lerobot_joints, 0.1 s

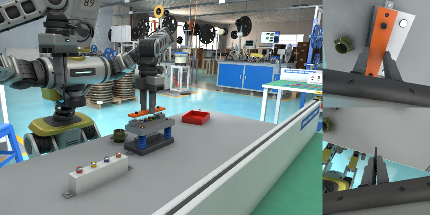R joints 121 52 -86 104 -63 112 -153, 374 -229 1051, 0 0 -100, 52 -85 0, 5. L joints 121 15 -113 86 -59 80 -28, 453 37 932, 0 0 -100, 100 -1 0, 30. Torso joints 284. Base. Camera 1033 -564 1143, -63 74 -24, 75 66 2
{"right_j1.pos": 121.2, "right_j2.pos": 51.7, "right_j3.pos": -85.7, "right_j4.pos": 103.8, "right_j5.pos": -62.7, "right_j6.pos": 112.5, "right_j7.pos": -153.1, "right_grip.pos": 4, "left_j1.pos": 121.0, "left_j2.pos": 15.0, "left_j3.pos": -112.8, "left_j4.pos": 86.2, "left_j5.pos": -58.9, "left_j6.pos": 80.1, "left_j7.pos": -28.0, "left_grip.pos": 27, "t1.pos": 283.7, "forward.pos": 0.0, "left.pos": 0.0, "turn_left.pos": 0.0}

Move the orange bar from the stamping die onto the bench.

{"right_j1.pos": 121.2, "right_j2.pos": 51.7, "right_j3.pos": -85.6, "right_j4.pos": 103.8, "right_j5.pos": -62.7, "right_j6.pos": 112.5, "right_j7.pos": -153.0, "right_grip.pos": 0, "left_j1.pos": 123.0, "left_j2.pos": 19.1, "left_j3.pos": -112.7, "left_j4.pos": 93.0, "left_j5.pos": -59.1, "left_j6.pos": 79.4, "left_j7.pos": -25.7, "left_grip.pos": 18, "t1.pos": 283.8, "forward.pos": 0.0, "left.pos": 0.0, "turn_left.pos": 0.0}
